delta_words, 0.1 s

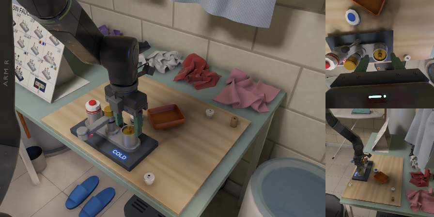R -93 508 575, 0 100 0, 79 0 -62, 63. Base. Camera 619, 0 61 79, 100 -1 0

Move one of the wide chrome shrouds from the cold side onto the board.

R right 1 down 22 tipaway 0 B500500500
